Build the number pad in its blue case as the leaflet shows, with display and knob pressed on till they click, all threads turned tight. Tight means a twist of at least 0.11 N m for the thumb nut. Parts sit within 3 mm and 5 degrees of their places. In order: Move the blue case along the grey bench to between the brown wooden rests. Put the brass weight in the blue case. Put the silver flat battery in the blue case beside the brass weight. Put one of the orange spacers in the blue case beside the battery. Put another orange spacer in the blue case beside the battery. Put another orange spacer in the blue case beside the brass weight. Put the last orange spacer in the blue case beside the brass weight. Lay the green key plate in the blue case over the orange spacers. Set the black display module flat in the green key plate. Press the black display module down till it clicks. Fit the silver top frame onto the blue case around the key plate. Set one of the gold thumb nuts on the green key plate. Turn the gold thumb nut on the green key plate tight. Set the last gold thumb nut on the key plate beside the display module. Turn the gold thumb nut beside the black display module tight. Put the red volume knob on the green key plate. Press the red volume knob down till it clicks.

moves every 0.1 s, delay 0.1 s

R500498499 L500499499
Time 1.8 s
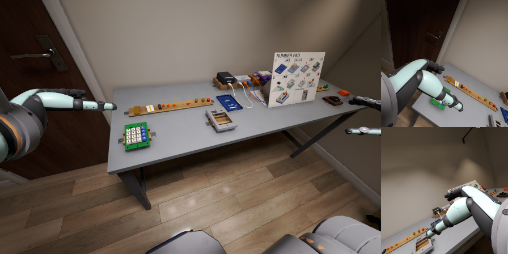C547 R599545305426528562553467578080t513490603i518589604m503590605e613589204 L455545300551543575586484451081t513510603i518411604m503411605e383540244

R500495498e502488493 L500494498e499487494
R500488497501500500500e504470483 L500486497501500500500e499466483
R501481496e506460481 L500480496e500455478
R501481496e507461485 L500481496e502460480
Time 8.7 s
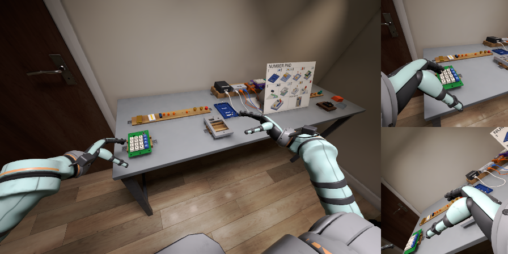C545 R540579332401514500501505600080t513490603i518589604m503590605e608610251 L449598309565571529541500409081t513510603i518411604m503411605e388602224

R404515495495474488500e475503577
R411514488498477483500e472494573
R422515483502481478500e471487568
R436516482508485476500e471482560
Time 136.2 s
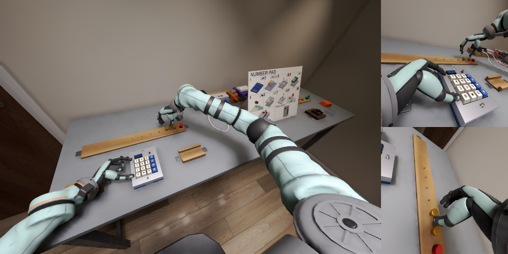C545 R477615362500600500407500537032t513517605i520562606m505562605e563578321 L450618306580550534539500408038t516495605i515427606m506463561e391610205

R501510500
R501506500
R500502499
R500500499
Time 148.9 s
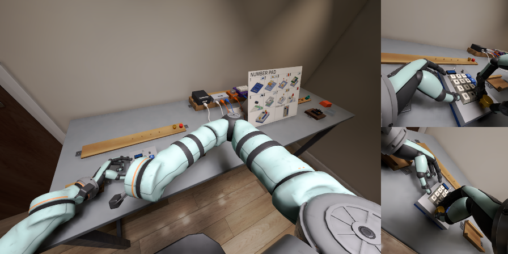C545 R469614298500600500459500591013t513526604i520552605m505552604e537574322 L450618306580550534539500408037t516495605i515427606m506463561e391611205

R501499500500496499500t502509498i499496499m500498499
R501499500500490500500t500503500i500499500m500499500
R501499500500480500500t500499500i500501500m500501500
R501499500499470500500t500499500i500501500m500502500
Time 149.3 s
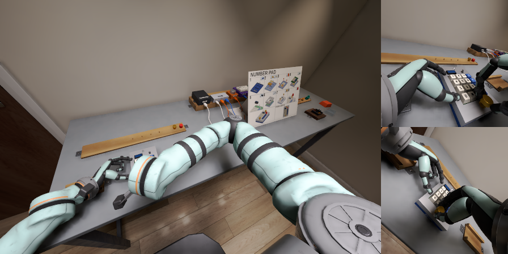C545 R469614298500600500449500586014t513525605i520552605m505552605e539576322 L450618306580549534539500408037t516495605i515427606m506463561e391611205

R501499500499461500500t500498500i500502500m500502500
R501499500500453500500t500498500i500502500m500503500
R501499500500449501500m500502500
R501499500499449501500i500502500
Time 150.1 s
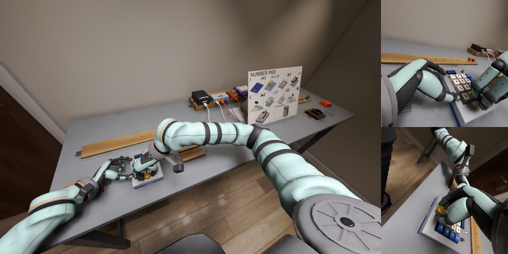C545 R469614298501600500410501455021t513523604i520556605m505556605e559582320 L450618306580550534539500408037t516495605i515427606m506463561e391611205

R500499500500449500500
R500498500499449500500
R501499499499449500500
R501499499500449501500
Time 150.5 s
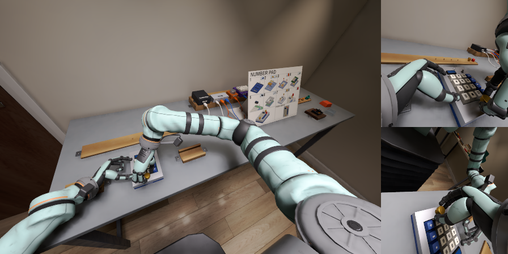C545 R469614298501600499468500405022t513522604i520557605m506557606e545578322 L450618306580550534539500408038t516495605i515427606m506463561e391611205

R501498500500449501500
R500498500500453500500
R500499499501471500500
R501499499
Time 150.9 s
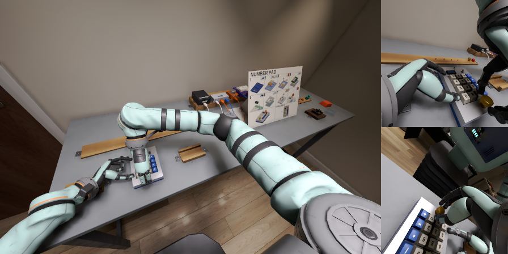C545 R469614298500600499530499405022t513522604i520557605m506557606e531572321 L451618306580549534539500408037t516495605i515427606m506463561e391611205

hold
R502499500500500499500
R501499500
R501499500500500500500
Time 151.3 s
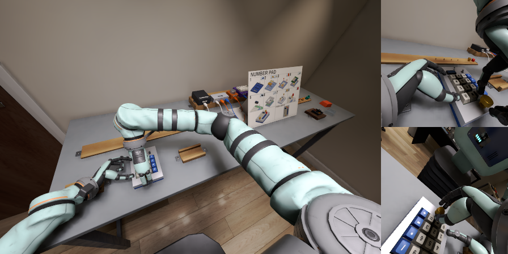C545 R469614298501600500532499405022t513522604i520557605m506557606e530572320 L450618306580550534539500408037t516495605i515427606m506463561e391611205

R501499500t500503500i500497500m500497500
R501499500500501500500t500502500i500499500m500498500
R501499500500502500500t500507499i499497499m500496499
R501499500500503500500t500504500i500496500m500496500
R501499500500505500500t500503499i500497499m500498499
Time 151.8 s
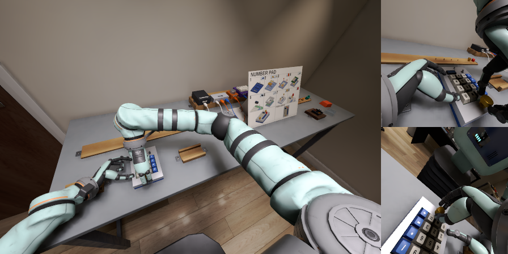C545 R469614298501600500530499404017t513525604i520554605m505554605e531572321 L450618306580550534539500408037t516495605i515427606m506463561e391611205

R501499500500513500500t501507498i500496499m500496498e510510500
R501499499500524500500t501511496i499496498m500495497
R501499500501537500500
R501499500501547500500t501511497i499496499m499495499
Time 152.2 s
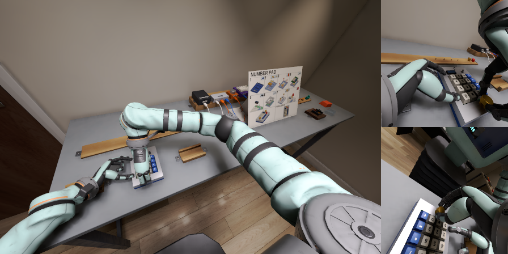C545 R469614298501600500502500400013t513526604i520552604m506553604e539577321 L450618306580549534539500408038t516495605i515427606m506463561e391611204

R502499500500551501500
R501499500500552501500
R501499500500552500500t501509497m500494498e535507497
R501499500500552500500
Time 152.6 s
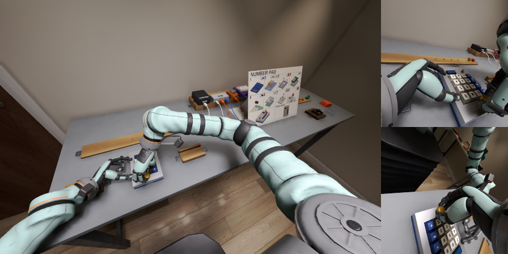C545 R469614298501600500439501421013t513527604i520552605m505553605e552580321 L450618306580550534539500408037t516495605i515427606m506463561e391610205

R500499500500552500500e521501498
R501499500500552500500
R501499500500552500500e499503499
R501499500501552500500
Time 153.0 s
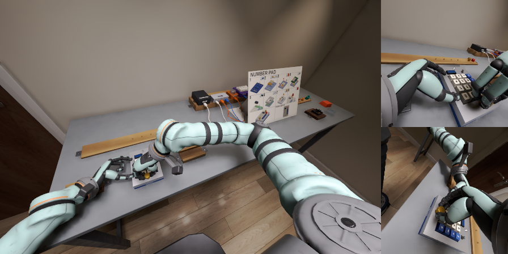C545 R469614298501600499400501498013t513527604i520552605m505553605e560581321 L450618306580550534539500408037t516495605i515427606m506463561e391611205

R501499501501552500500
R500499501501553500500
R501499500501553499500
R501499501501549500500
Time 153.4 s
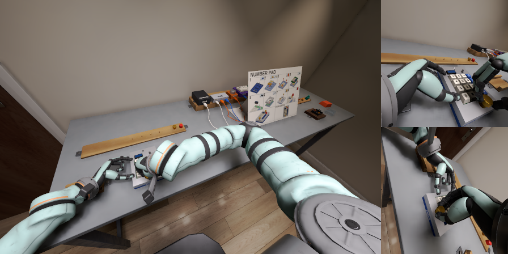C545 R469614298501600499429501571013t513527604i520553605m505553605e545579322 L450618306580550534539500408037t516495605i515427606m506463561e391611205

R500498501501530500500
R501498501501511500500
hold
hold
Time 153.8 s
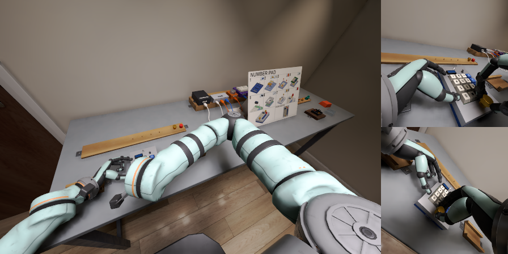C545 R469614298500600501460500591013t513526604i520552605m505552605e537573322 L450618306580549534539500408037t516495605i516427606m506463561e391611205

R501499500499495500500t500508498i500497499m500497498
R501499500499489500500t500503500i500499500m500499500
R501498500499480500500t500499500i500501500m500501500
R501499500500471500500t500499500i500501500m500501500
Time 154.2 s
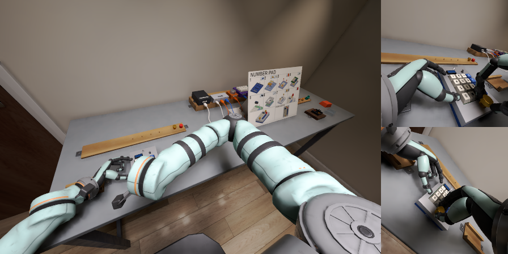C545 R469614298501600500449501586014t514526604i520552605m505552605e542578322 L450618306580549534539500408037t516495605i516427606m506463561e391611205

R501499500500461501500t500498500i500502500m500502500
R501499500499453501500m500502500
R501499500500449501500e536506497
R501499500500449501500
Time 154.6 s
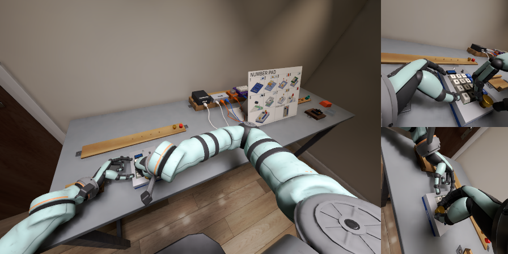C545 R469614298501600499413501549018t514524604i520554605m505554605e554582321 L450618306580550534539500408037t516495605i516427606m506463561e391611205

R500499500499449500500i500501500m500502500e514497500
R500498500499449500500
R500498500499449501500
R500499500499449501500t499499500i500501500e480500502
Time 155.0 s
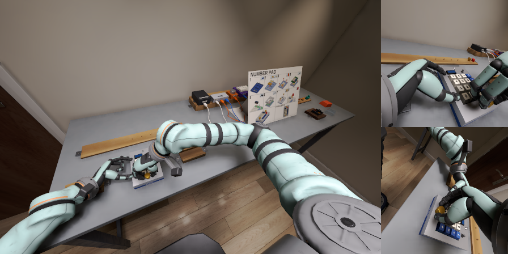C545 R469614298502600500404502473019t514524604i520555605m505556605e560581321 L450618306580550534539500408037t516495605i515427606m506463561e391611205

R500499500499449500500t499498500i500501500
R500498500500449500500
R500498499500449501500i500501500
R500499499500449500500
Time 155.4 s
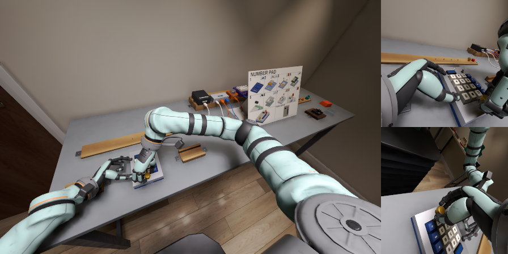C545 R469614298501600500459500409022t513522604i520556605m505557605e545578322 L450618306580550534539500408037t516495605i515427606m506463561e391611205

R501499499500450500500
R501498499500453500500
R500498500500471500500
hold
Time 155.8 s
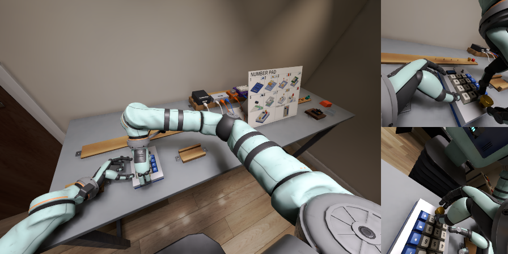C545 R469614298500600499528499404022t513522604i520557605m505557605e531572321 L450618306580550534539500408037t516495605i516427606m506463561e391611205

R502499500501499500500
hold
Rt500502500i500498500m500497500
R500499500500501500500t500504500i500496500m500495500
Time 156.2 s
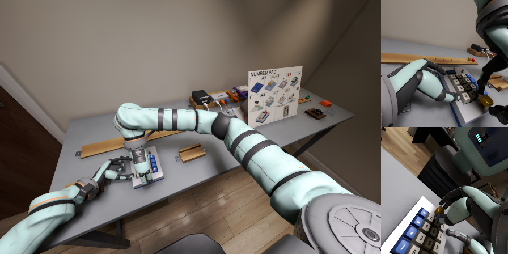C545 R469614298500600500531500405022t513522604i520557605m505557605e530572321 L450618306580550534539500408037t516495605i515427606m506463561e391611205

R501499500500502500500t500504500
R501499499500503500500t499500500i499500500m500499500
R501499499500505500500t500504499i500499500m500498499
R501499500500513500500t501506499i500498500
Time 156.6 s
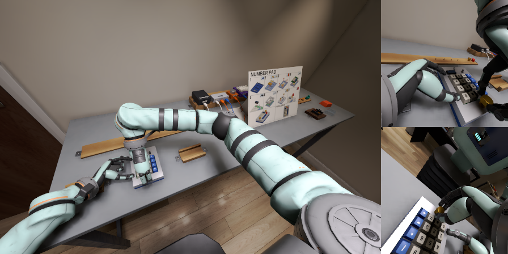C545 R469614298500600500528500404017t513524604i520554605m505553605e531572321 L450618306580550534539500408037t516495605i515427606m506463561e391611205

R501499500500524500500t501505499i500498500
R501499500500536500500m500498499e528516501
R501499500500547500500t501505499i500498499m500497499
R502499499500552500500t501507498m500496499
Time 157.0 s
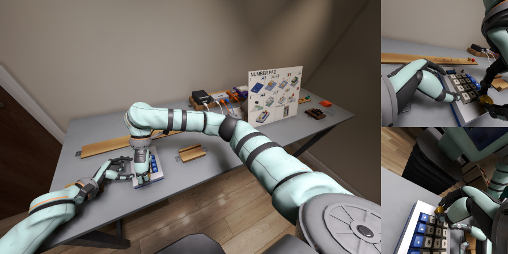C545 R469614298501600500484500401014t512526604i520553605m505552605e543578321 L450618306580549534539500408037t516495605i515427606m506463561e391611204

R502499499500552500500t501508498i499497499
R501499500500552500500t502509498m500495499
R501499500500552500500t503510497i499496499m499494498e530504497
R501499499500552501500t503511497i499495499
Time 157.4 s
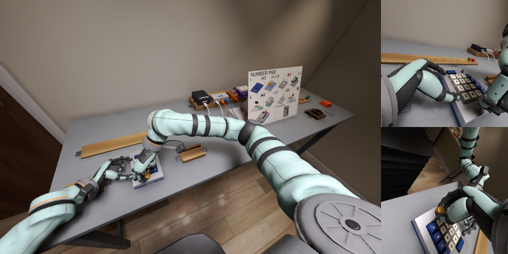C545 R469614298501600500425501434013t512526604i520553605m506552605e555579321 L450618306580550534539500408037t516495605i515427606m506463561e391611204

R501500499500553501500
R501499499500553500500t502510497e498503499
R500499499500552500500
R500500500501553500500
